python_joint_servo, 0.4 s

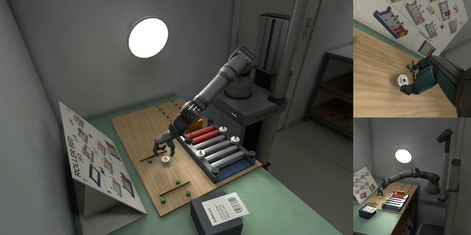R joints -50 60 -37 67 -2 42 66, 610 203 50, 0 0 -100, 86 -51 0, 28, tips 13 11 105, 13 67 105, 5 36 62. Torso joints 476. Base. Camera 851 795 647, -38 -74 -55, -88 48 -4
arm.servo_j([-0.868, 1.039, -0.653, 1.170, -0.039, 0.726, 1.153])
arm.gripper.move(0.028)
arm.move_thumb(0.013, 0.011, 0.105)
arm.move_index(0.013, 0.067, 0.105)
arm.move_middle(0.005, 0.036, 0.062)
torso.move(0.476)
base.move(0.000, 0.000, 0.000)

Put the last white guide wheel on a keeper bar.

arm.servo_j([-0.872, 1.062, -0.648, 1.176, -0.038, 0.698, 1.164])
arm.gripper.move(0.025)
arm.move_thumb(0.013, 0.014, 0.105)
arm.move_index(0.013, 0.065, 0.105)
